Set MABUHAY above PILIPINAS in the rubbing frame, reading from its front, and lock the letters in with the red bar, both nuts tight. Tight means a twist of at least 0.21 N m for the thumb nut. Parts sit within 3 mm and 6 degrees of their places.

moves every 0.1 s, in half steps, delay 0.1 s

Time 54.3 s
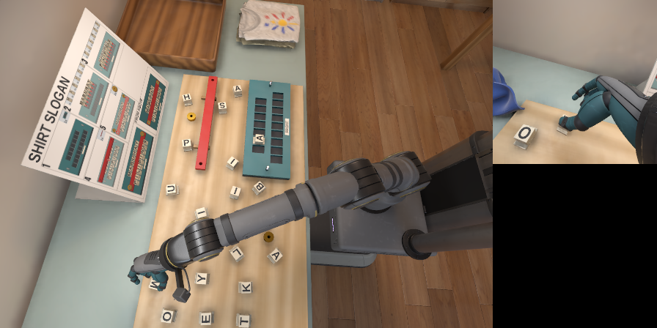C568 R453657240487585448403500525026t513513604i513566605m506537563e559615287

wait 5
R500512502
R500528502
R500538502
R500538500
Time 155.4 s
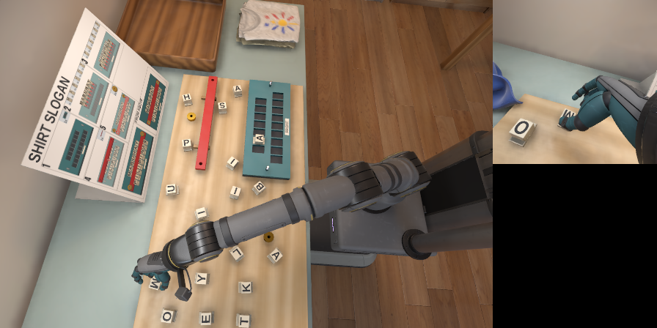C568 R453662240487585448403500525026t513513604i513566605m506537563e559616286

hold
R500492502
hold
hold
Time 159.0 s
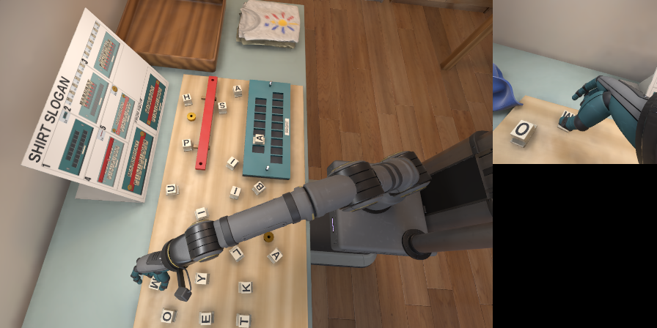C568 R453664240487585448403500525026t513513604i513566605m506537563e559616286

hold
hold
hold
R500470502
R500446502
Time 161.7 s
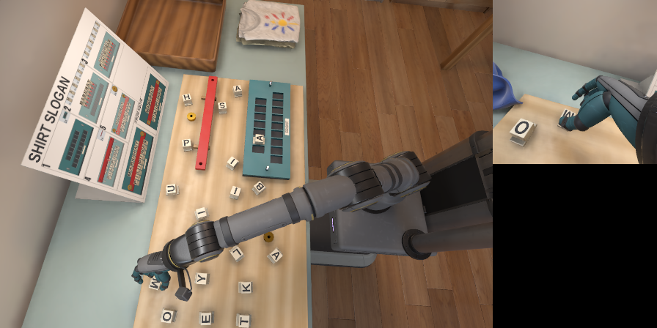C568 R453661240487585448403500525026t513513604i513566605m506537563e560615286

hold
hold
hold
R500498502
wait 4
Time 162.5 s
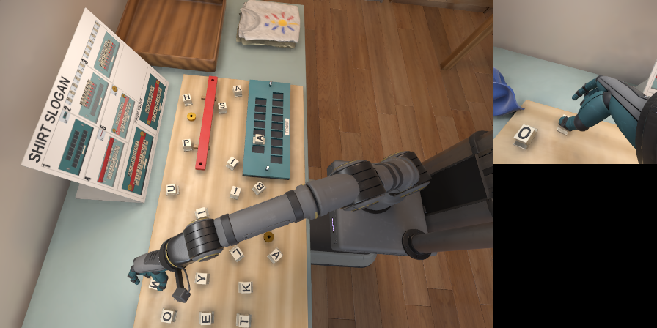C568 R453657240487585448403500525026t513513604i513566605m506537563e560615286

hold
R500512502
R500528502
R500540502
R500538502
R500524500
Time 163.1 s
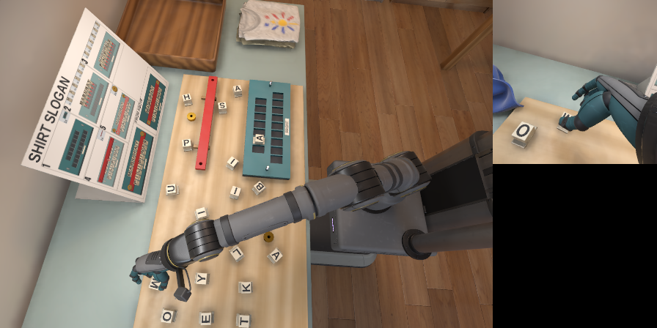C568 R453662240487585448403500525026t513513604i513566605m506537563e559616286

hold
hold
R500500502
hold
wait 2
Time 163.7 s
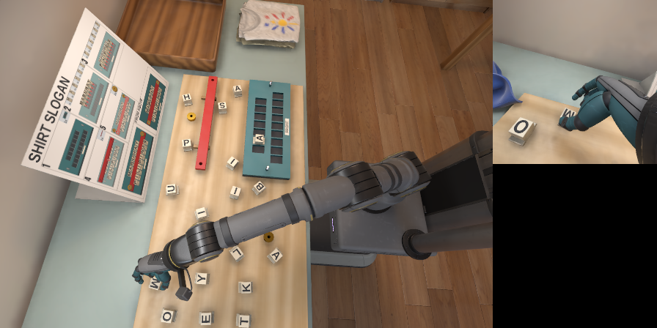C568 R453665240487585448403500525026t513513604i513566605m506537563e559616286

R500470502
R500446502
R500446502
hold
hold
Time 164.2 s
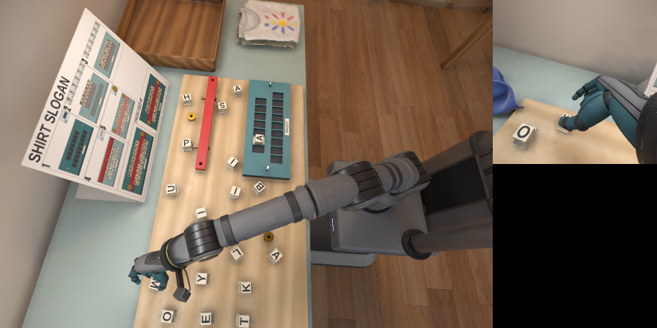C568 R453658240487585448403500525026t513513604i513566605m506537563e560615286

hold
hold
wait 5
R500512502
R500528502
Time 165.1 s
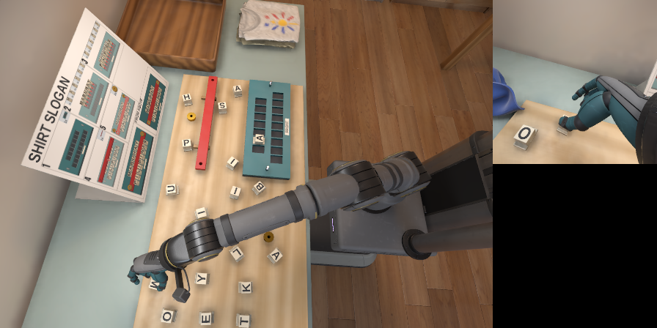C568 R453658240487585448403500525026t513513604i513566605m506537563e560615286

R500538502
R500538502
R500524502
hold
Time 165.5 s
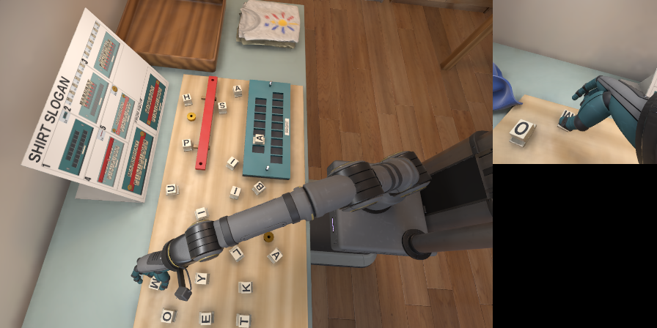C568 R453664240487585448403500525026t513513604i513566605m506537563e559616286

R502502502
hold
hold
R500470500
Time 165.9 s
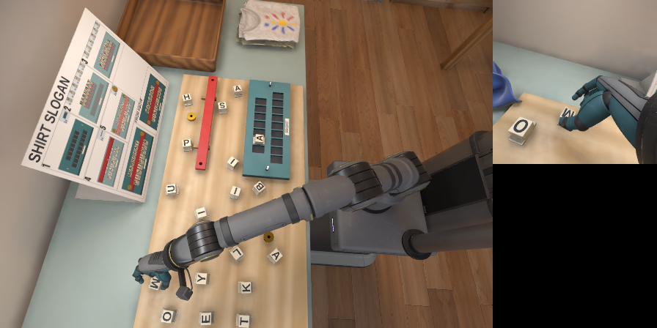C568 R453665240487585448403500525026t513513604i513566605m506537563e559616286

R500446500
R500446502
hold
hold
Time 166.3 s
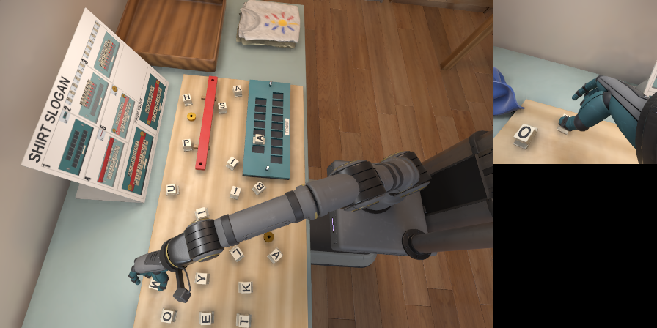C568 R454658240487585448403500525026t513513604i513566605m506537563e560615286

hold
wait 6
R500512502
R500526502
R500538500
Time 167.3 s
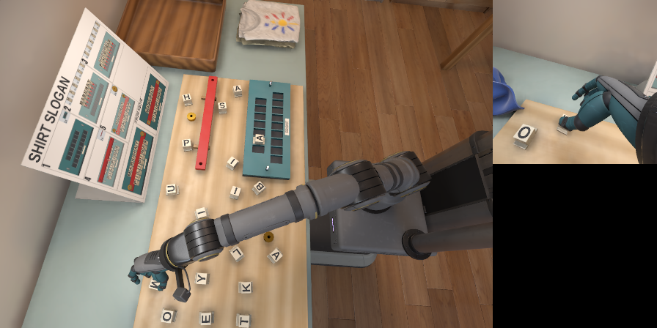C568 R453659240487585448403500525026t513513604i513566605m506537563e560615286

R500538500
R500526500
hold
hold
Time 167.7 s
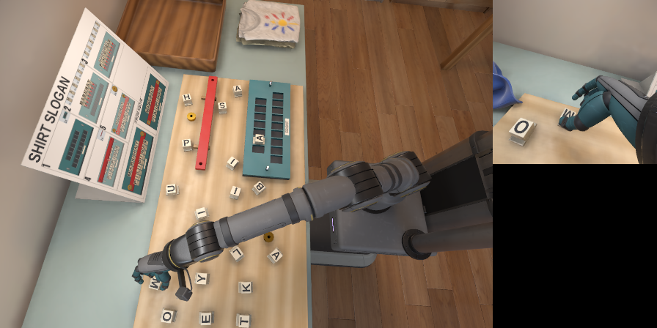C568 R453665240487585448403500525026t513513604i513566605m506537563e559616286

hold
R500470502
R500446502
R500446502
hold
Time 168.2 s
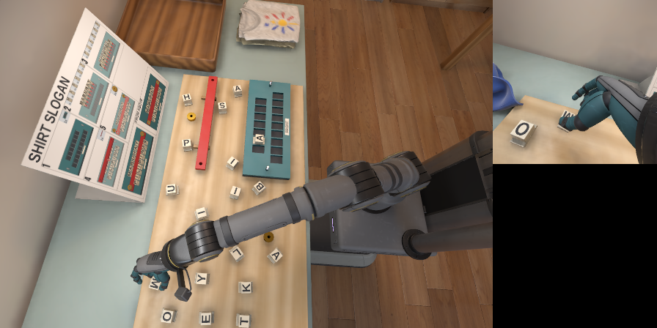C568 R453659240487585448403500525026t513513604i513566605m506537563e560615286

hold
hold
hold
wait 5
R500512502
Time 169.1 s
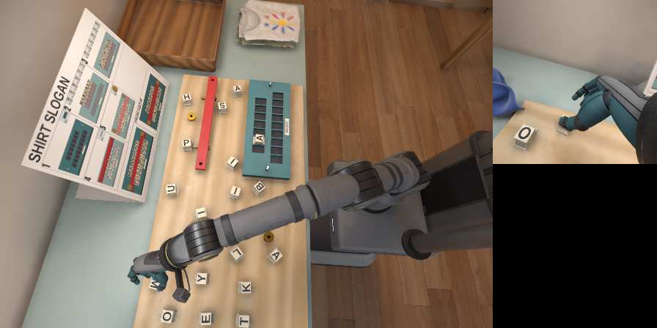C568 R453657240487585448403500525026t513513604i513566605m506537563e560615286

R500526502
R500538502
R500538502
R500526502
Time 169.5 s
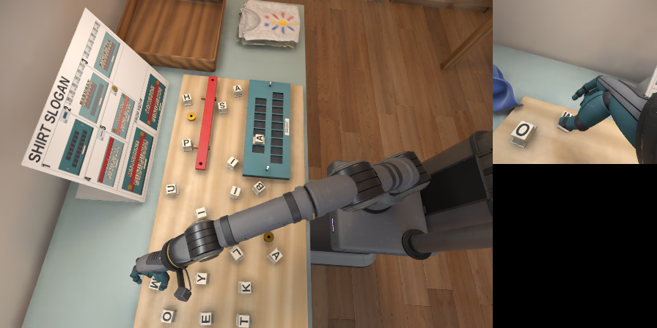C568 R453663240487585448403500525026t513513604i513566605m506537563e559616286

hold
hold
hold
R500470500
R500446500
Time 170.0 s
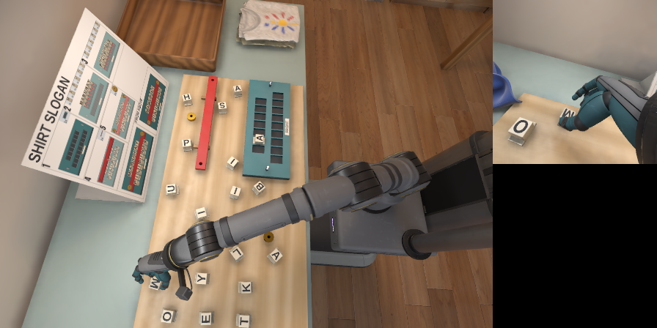C568 R453665240487585448403500525026t513513604i513566605m506537563e559616286

R500448502
R500472502
R500492502
hold
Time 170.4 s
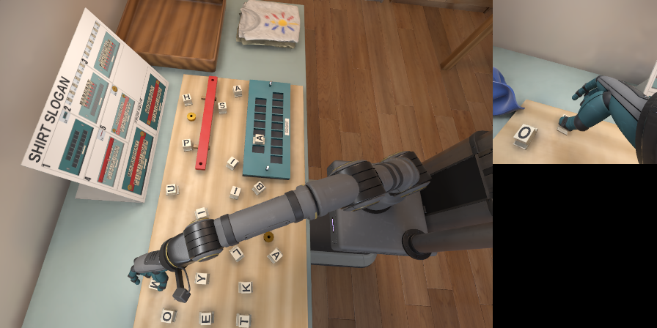C568 R453657240487585448403500525026t513513604i513566605m506537563e560615286

hold
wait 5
R500512502
R500528502
R500538502
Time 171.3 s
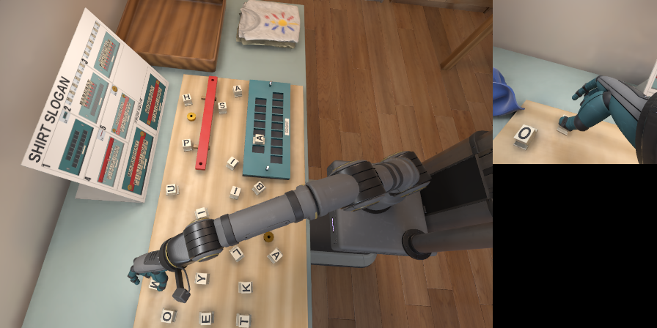C568 R453658240487585448403500525026t513513604i513566605m506537563e560615286

R500538502
R500526502
hold
hold
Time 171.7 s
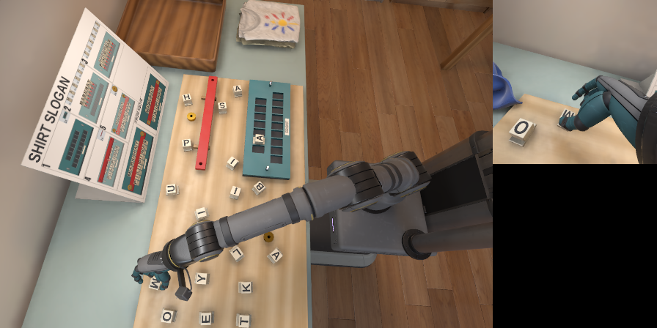C568 R453665240487585448403500525026t513513604i513566605m506537563e559616286

hold
R500470502
R500444502
R500446502
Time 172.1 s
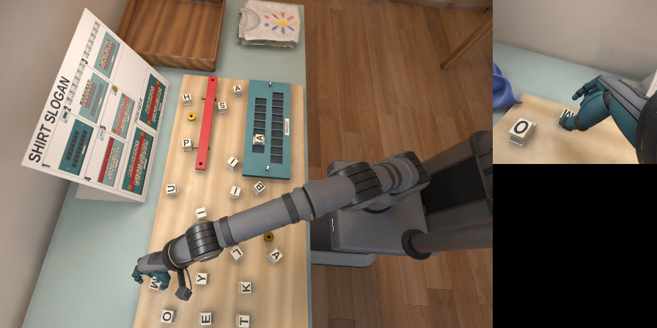C568 R453661240487585448403500525026t513513604i513566605m506537563e559616286

hold
R500492500
hold
hold
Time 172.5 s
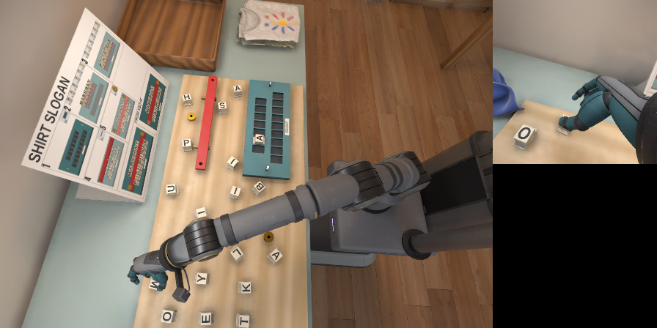C568 R453657240487585448403500525026t513513604i513566605m506537563e560615286

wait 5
R500514502
R500528502
R500540502
R502538502
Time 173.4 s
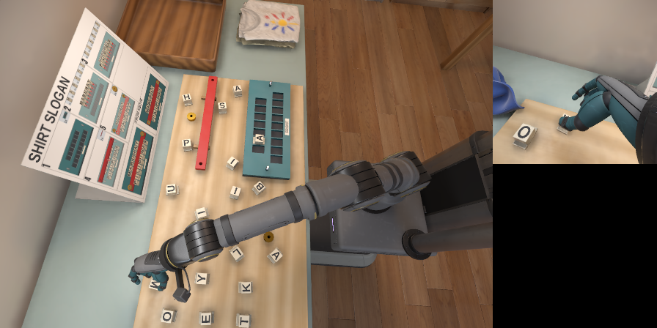C568 R453660240487585448403500525026t513513604i513566605m506537563e559616286

R502526502
hold
hold
hold
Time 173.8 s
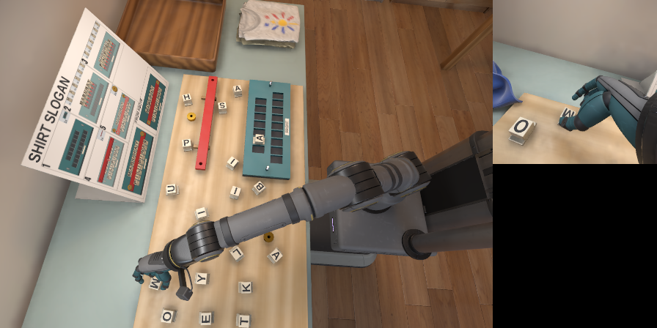C568 R454665240487585448403500525026t513513604i513566605m506537563e559616286

R500470502
R500444502
R500446502
R500472502
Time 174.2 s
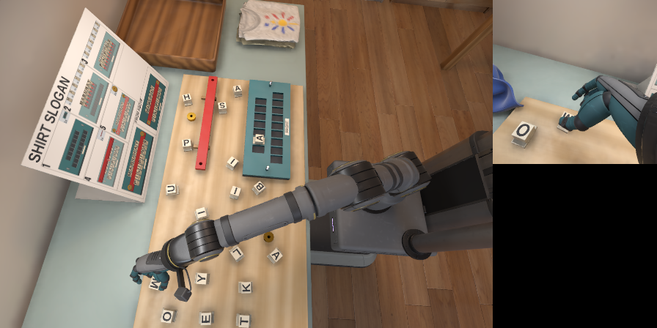C568 R453659240487585448403500525026t513513604i513566605m506537563e560615286

hold
hold
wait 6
R500512502
R500528502
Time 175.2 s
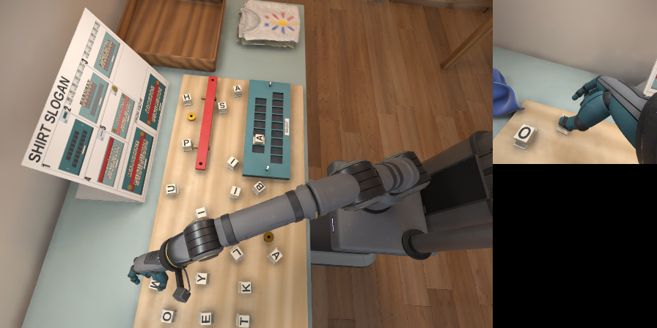C568 R453657240487585448403500525026t513513604i513566605m506537563e560615286

R500540500
R500538500
R500524500
R500512502
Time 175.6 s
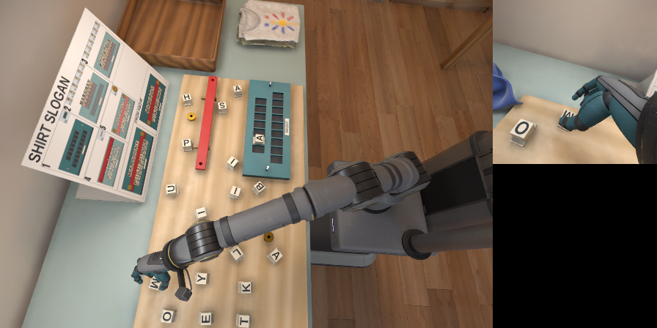C568 R453664240487585448403500525026t513513604i513566605m506537563e559616286

hold
hold
hold
R500468502
R500444502
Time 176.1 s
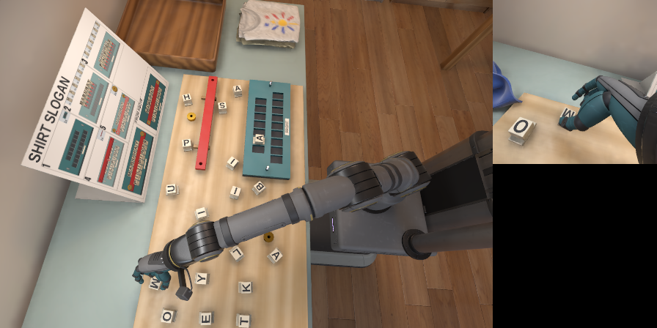C568 R453664240487585448403500525026t513513604i513566605m506537563e559616286

R500446502
hold
hold
hold
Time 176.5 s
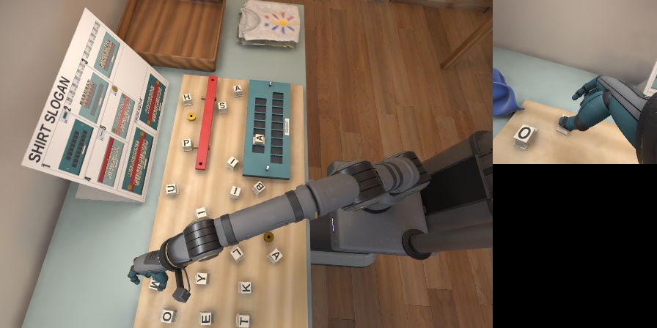C568 R453657240487585448403500525026t513513604i513566605m506537563e560615286

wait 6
R500512502
R500528502
R500538502
R500538500
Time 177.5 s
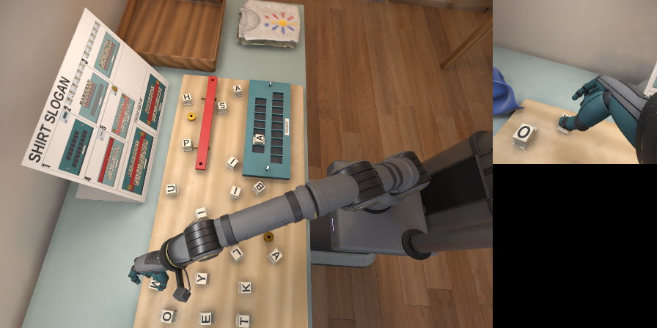C568 R453661240487585448403500525026t513513604i513566605m506537563e559616286

R500524500
hold
R502502502
hold
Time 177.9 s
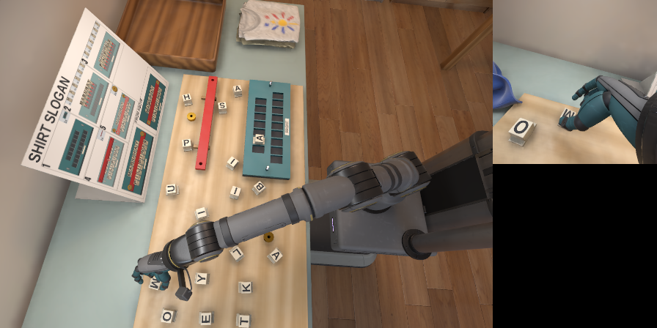C568 R453665240487585448403500525026t513513604i513566605m506537563e559616286

hold
R500470502
R500444502
R500446502
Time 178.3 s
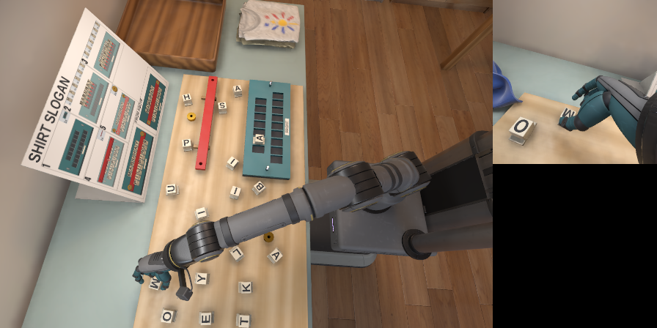C568 R453664240487585448403500525026t513513604i513566605m506537563e559616286

R500472502
hold
hold
hold
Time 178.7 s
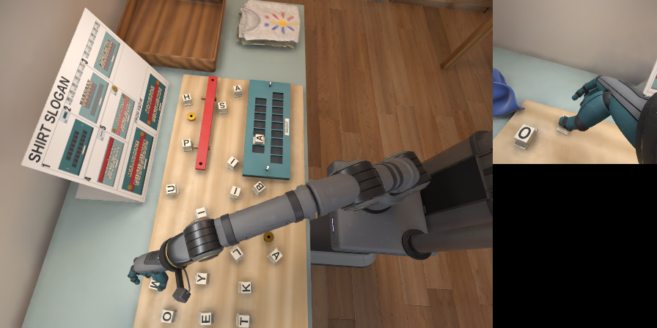C568 R453657240487585448403500525026t513513604i513566605m506537563e560615286

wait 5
R500512502
R500528502
R500538502
R500538500
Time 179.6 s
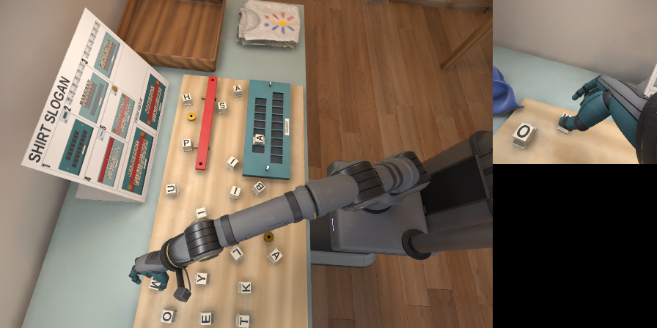C568 R453662240487585448403500525026t513513604i513566605m506537563e559616286

R500524500
hold
R500502502
hold
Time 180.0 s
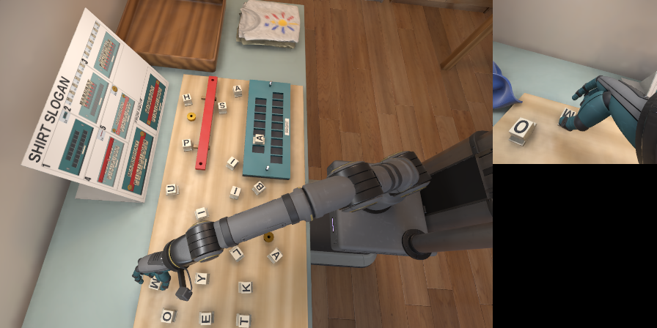C568 R453665240487585448403500525026t513513604i513566605m506537563e559616286

hold
R500470502
R500446502
R500448502
R502472502
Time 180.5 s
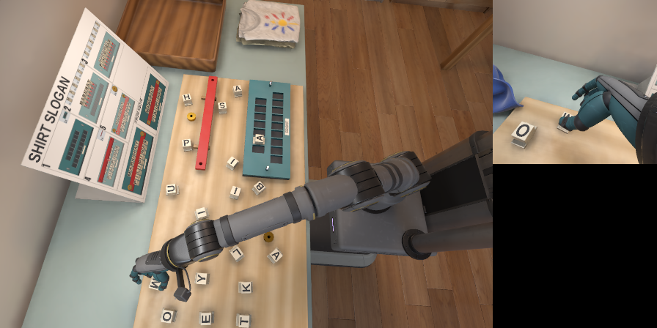C568 R453658240487585448403500525026t513513604i513566605m506537563e560615286

hold
hold
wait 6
R500512502
R500528502
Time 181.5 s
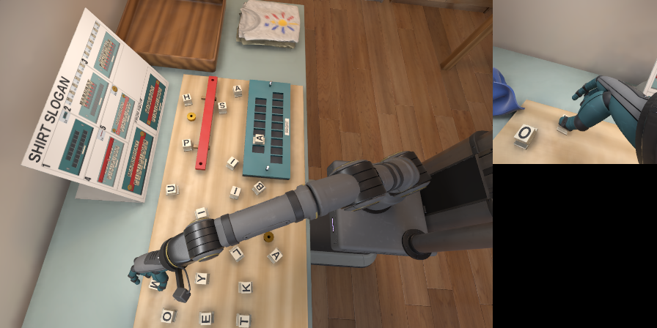C568 R454657240487585448403500525026t513513604i513566605m506537563e560615286

R500538502
R500538500
R500524500
hold
